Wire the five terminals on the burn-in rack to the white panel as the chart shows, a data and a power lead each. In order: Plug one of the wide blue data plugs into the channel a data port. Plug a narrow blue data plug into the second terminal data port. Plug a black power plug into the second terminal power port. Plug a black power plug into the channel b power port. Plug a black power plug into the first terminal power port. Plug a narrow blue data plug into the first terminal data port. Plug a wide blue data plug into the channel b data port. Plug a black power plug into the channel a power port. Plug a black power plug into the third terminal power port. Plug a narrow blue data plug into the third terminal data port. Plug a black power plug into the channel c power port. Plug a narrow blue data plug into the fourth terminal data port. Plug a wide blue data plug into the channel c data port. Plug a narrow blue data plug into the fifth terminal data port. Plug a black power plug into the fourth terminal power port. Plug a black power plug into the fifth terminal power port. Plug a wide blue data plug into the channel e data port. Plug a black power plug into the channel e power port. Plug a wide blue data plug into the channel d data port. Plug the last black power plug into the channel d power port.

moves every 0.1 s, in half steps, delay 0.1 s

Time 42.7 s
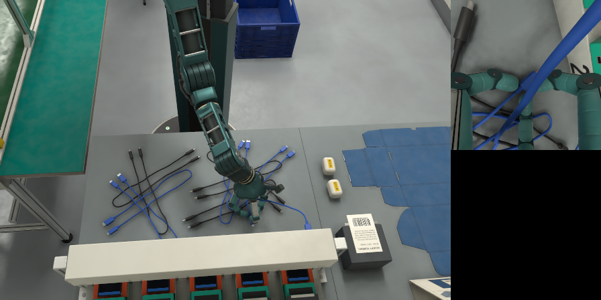C559 R530770353511585448425473440019t500481636i515509636m485509636e487696430

hold
Rm498501501
Rt500499500
Rt500502500i498499500m501500501
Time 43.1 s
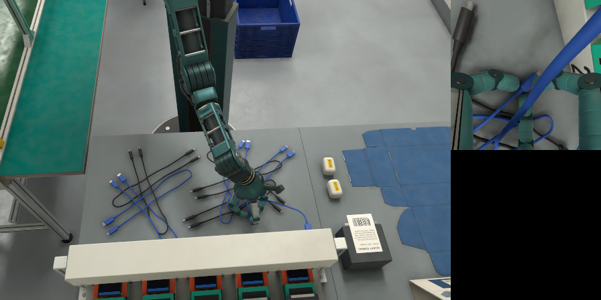C559 R530770353511585448425473440020t500482636i516509636m485509636e487696430

Rt500505500i496497500m503498501
hold
Rt500505500i496497500m504498500
Rt500504500i496497500m505497500
